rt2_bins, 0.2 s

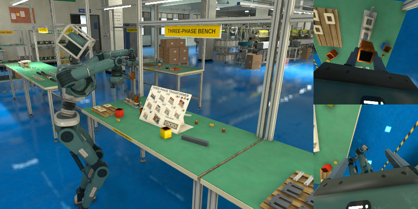R 247 -420 1124, 0 1 -100, -57 -82 -1, 110. L 545 359 1107, -1 1 -100, 98 21 0, 41. Base. Camera -20 -1803 1506, 33 89 -30, 94 -35 0

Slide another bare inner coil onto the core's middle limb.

0 128 128 128 128 128 128 0 128 129 97 128 128 128 174 128 128 128
